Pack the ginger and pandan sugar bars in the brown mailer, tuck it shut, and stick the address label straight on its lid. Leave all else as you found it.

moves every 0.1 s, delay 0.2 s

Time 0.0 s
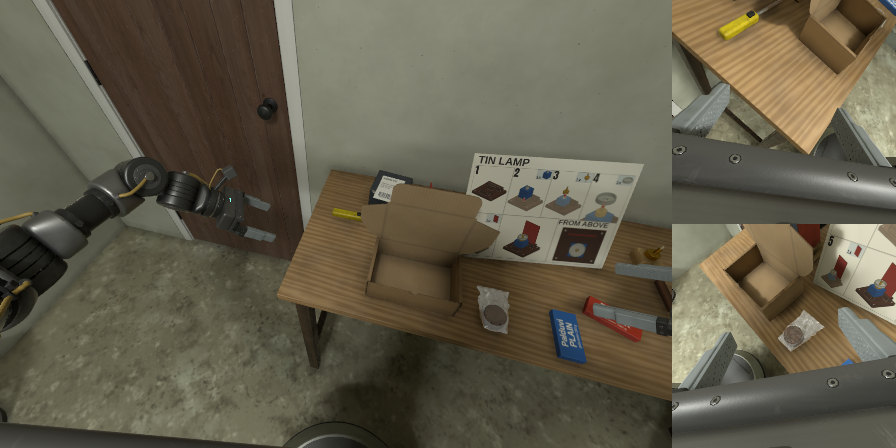C550 R619617314444560557573503568110e654579212 L458644373577562515527488404110e382591306 E504550

hold
E490499
E465496
E431493
E400490
E385488
E388488
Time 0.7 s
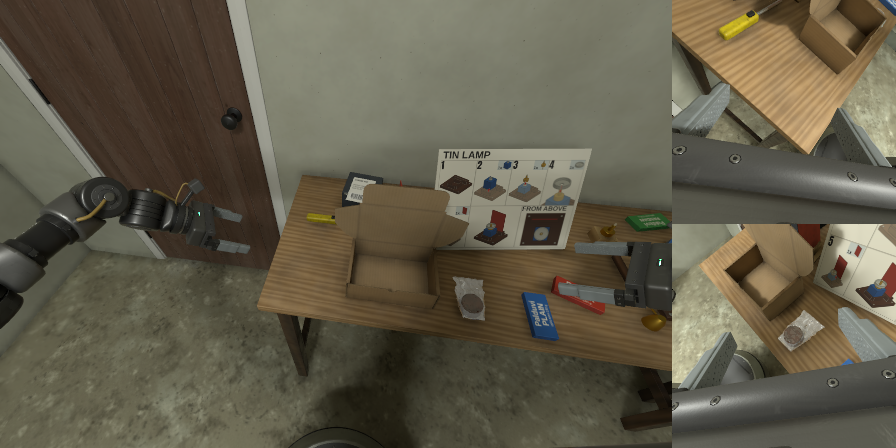C549 R603617332435560547561503579110e655580237 L435644364574562527543488410110e371592285 E495549

E412491
E446495
hold
hold
hold
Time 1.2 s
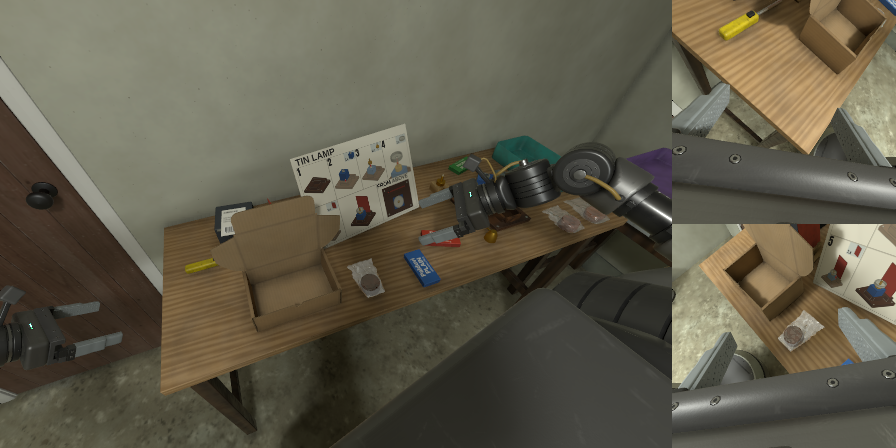C546 R544618368421560512517503599110e634581308 L381645317553562559580488441110e361593217 E467546

hold
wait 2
L507498495500502502500
L516496489500505505500
L525494483499508508500
L529494480499509510500
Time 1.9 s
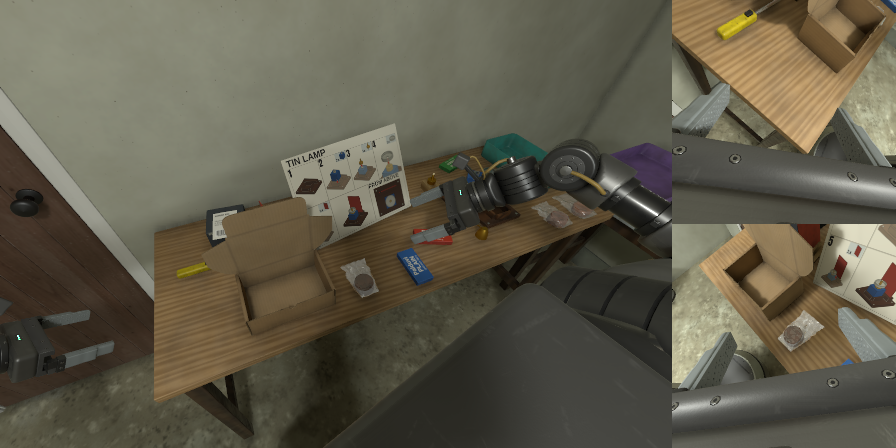C546 R543618368421560511516503599110e634580310 L383644314552563558579491439110e361593214 E466546

L528494482499509509500
L522495485499507507500
L513497492500504504500
hold
hold
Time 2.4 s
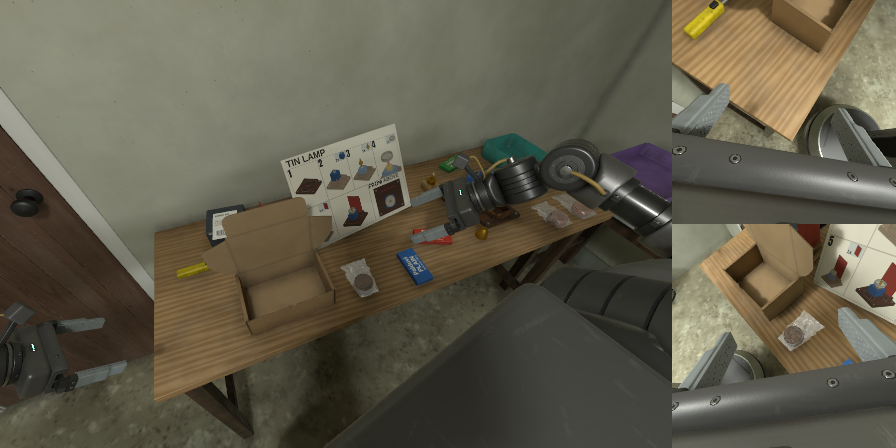C546 R542618368421560511516503599110e633581310 L394642307549571551572500430110e359591211 E466546

hold
B499500497
B496500490
B492500478
R502499499 B488500466
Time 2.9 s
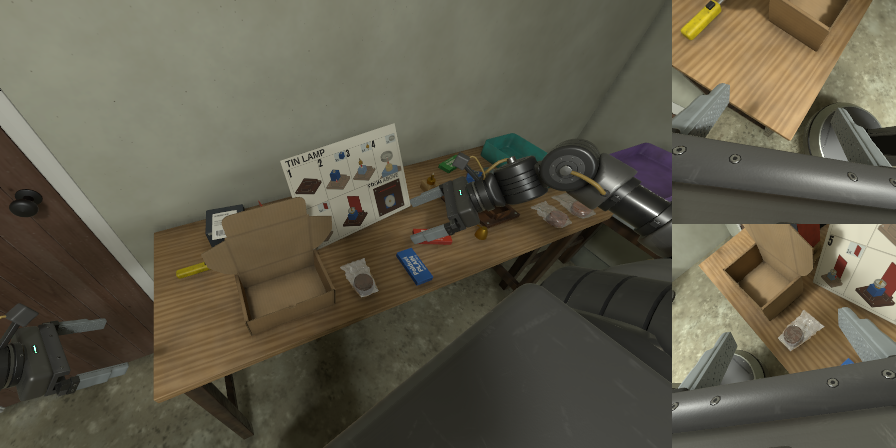C546 R543618368421560511516503599110e633580310 L394642307549571551571500430110e359591210 E466546

R503499498 B485501455
L502499500 B481501446
R502500499 B478501438
B476502432
B474502424
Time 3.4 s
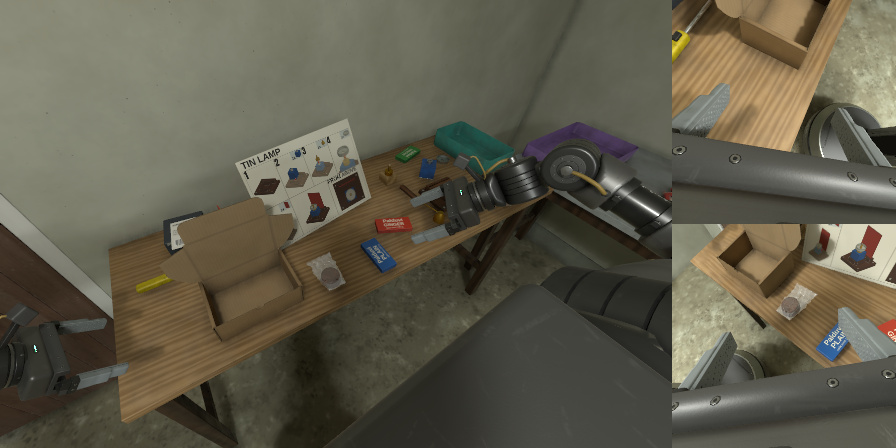C546 R543618368421560511516503599110e631581313 L394642307549571551571500430110e359591208 E466546

L501499500500501500500 B472502422
R501500499 B471502421
B471502419
B472502421
B472502423
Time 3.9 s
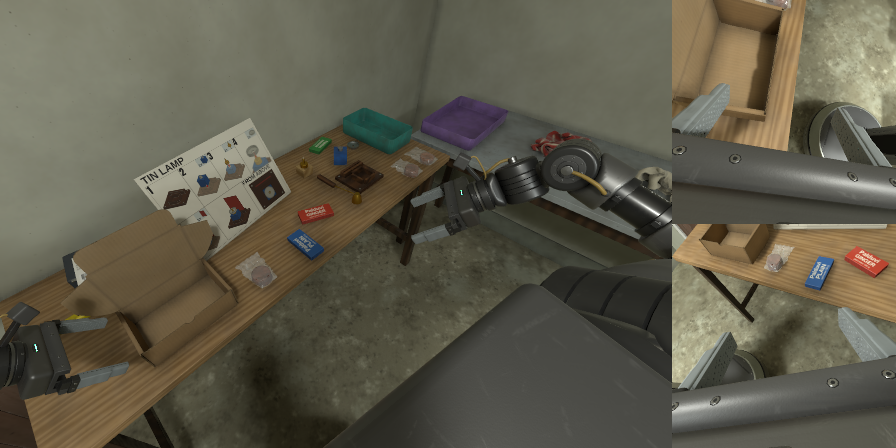C546 R543618368421560511516503599110e633581309 L394642307550571550571500429110e359591211 E466546

B474502428
L500500499 B477502434
B479501442
B482501451
R498500500 B486501461
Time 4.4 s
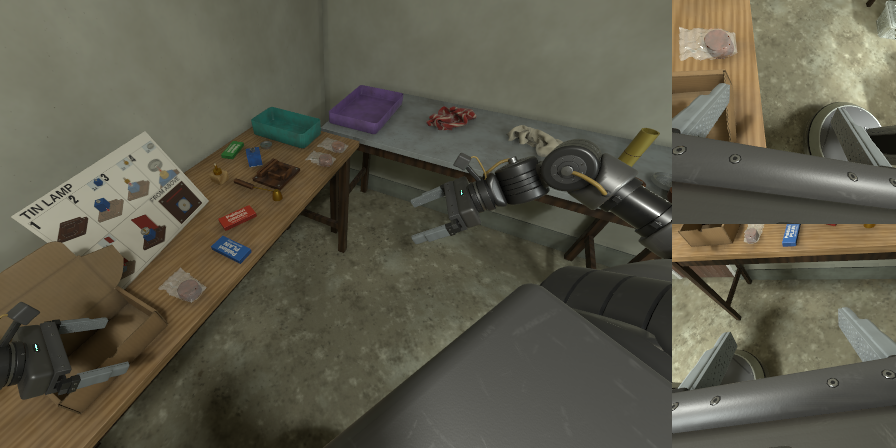C546 R543618368421560511516503599110e633581309 L394642307550571550571500429110e359591211 E466546

L498500499 B490501470
R498500501 B494501482
R497500501 L498501499500499500500 B499500493
L498501500 B505500495
B512500491
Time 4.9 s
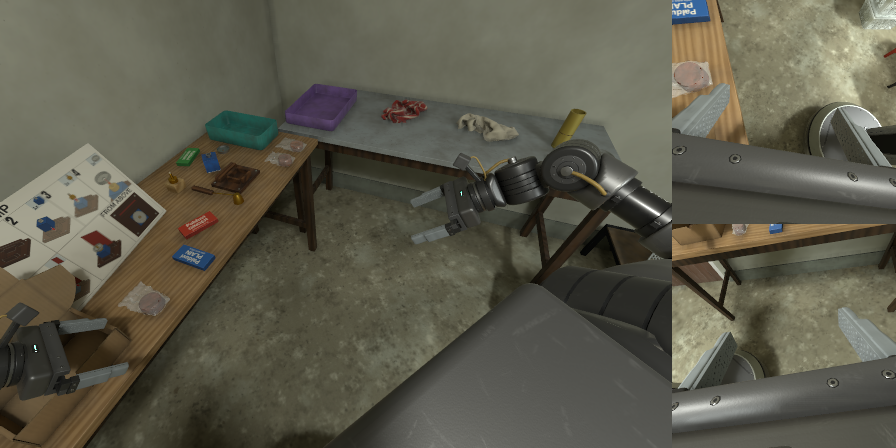C546 R543618368421560511516503599110e633581310 L394642307550571550571500429110e358591211 E466546

R499500502 B519500483
B527500476
R501501502 B535499469
L500501502 B542499463
B547499459
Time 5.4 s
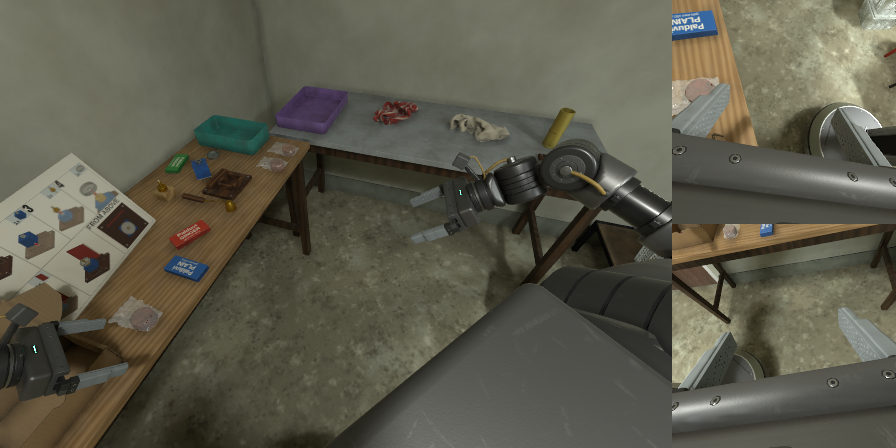C546 R542618368421560511516503599110e633581311 L394642307549571551572501430110e359591211 E466546

B553498456
L500500501 B558497450
R501501501 B563497447
B567497445
B570496443
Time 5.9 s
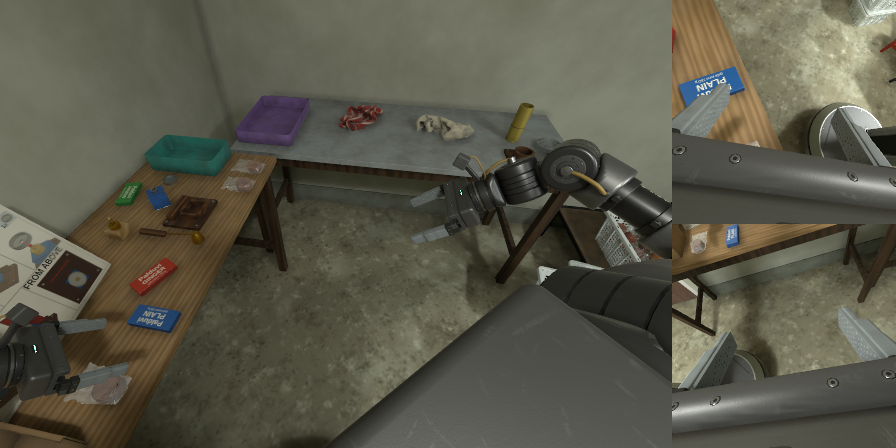C546 R543618368421560511516503599110e634581310 L394642307549570551571500430110e359591211 E466546

B572496440
B573496440
B575496439
B574495439
B573496441
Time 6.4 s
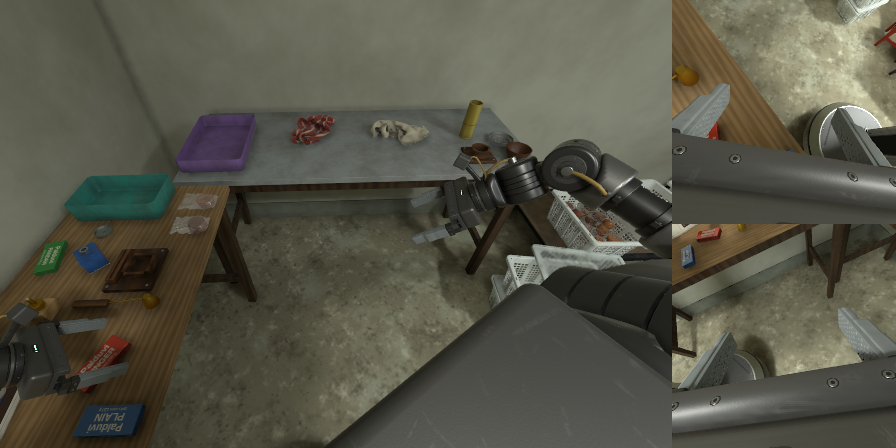C546 R543618368421560511516503599110e634581309 L394642307549571551571500430110e362591204 E466546

B572496443
B569496445
L501500500 B565496446
B562496451
B557497456
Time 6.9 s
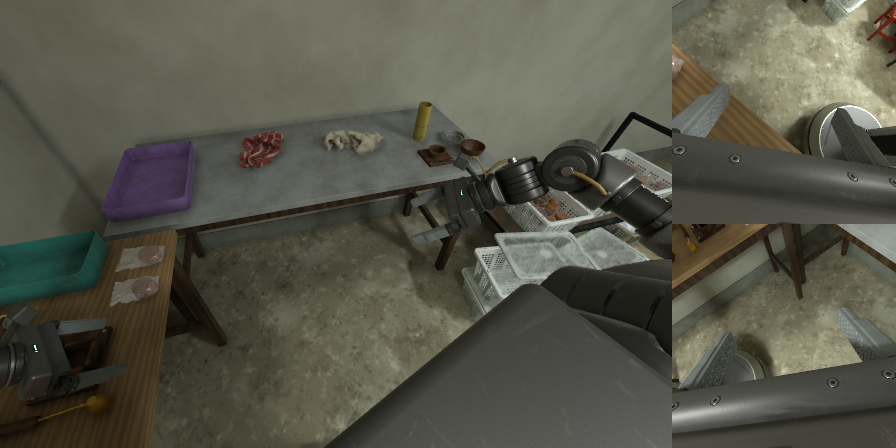C546 R543618368421560511516503599110e634581309 L394642307550571551571500430110e360591210 E466546

B551497460
R500499499 L500499498 B546498464
B540498468
B533498475
B525499480
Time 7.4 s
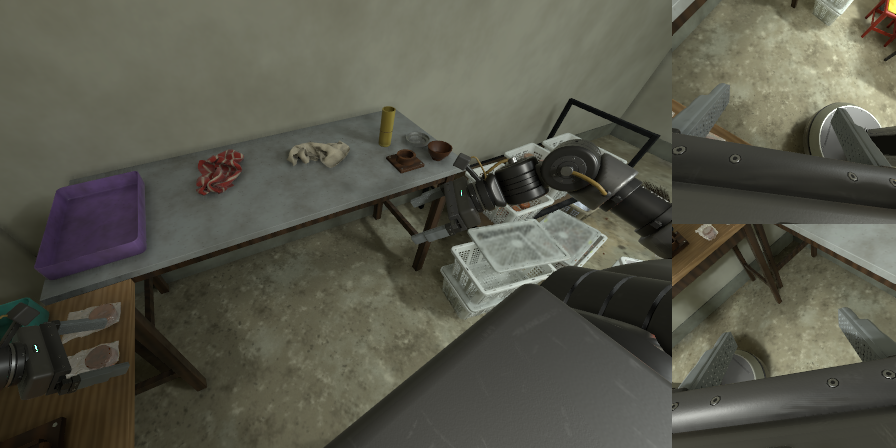C546 R543618368421560511516503599110e634581309 L394642307549571551571500430110e359591210 E466546

B518499488
R500499498 L500499497 B510499493
hold
hold
hold
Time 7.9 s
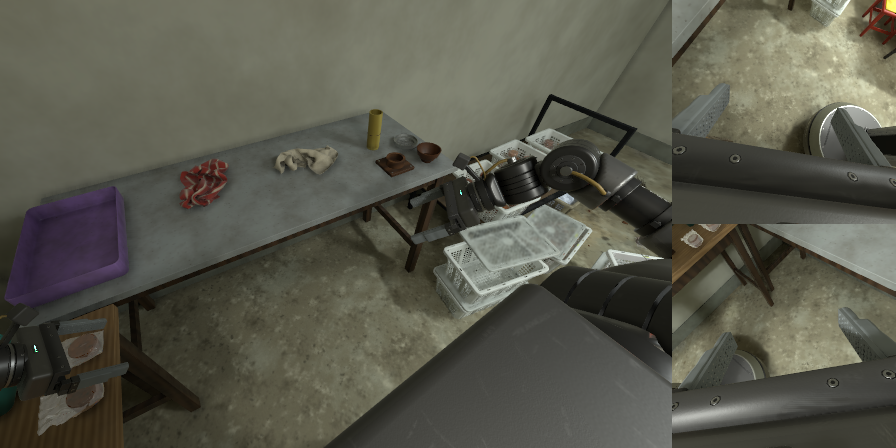C547 R543618368421560511516503599110e634581309 L394642306549571551571500430110e359591210 E466546

hold
hold
hold
hold
R500499499
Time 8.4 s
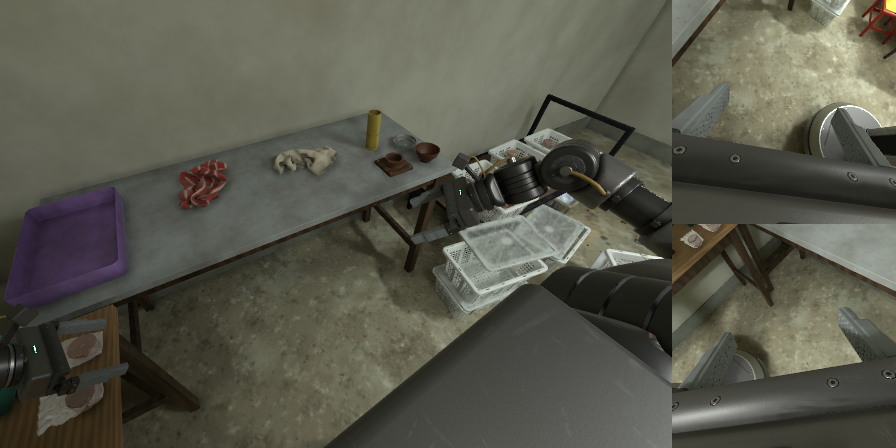C546 R543618368421560511516503599110e633581309 L394642307549571551571500430110e359591210 E466546

hold
hold
hold
B500500500 E505500
E526502
E558505
